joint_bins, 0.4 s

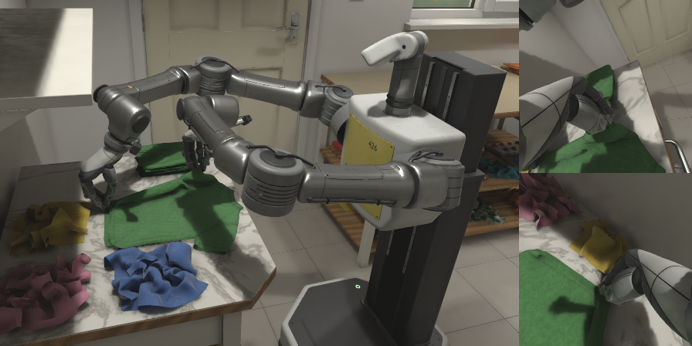R joints 95 43 -82 61 -96 68 -139, 776 -113 827, -15 0 -99, 99 -1 -15, 0, tips 19 52 131, 19 61 136, 6 55 133, -11 53 131. L joints 97 25 -71 88 -92 57 -163, 516 -201 850, 0 -1 -100, -37 93 -1, 0, tips 18 -47 132, 26 -61 135, 7 -61 135, -11 -56 132. Torso joints 476. Base. Camera 742 901 1457, -30 -82 -49, -95 31 5

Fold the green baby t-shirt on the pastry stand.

128 128 128 128 128 128 128 0 128 128 128 128 128 128 128 128 128 128 128 128 124 139 129 139 129 128 127 0 128 128 128 128 128 128 128 128 128 128 128 128 128 128 128 128
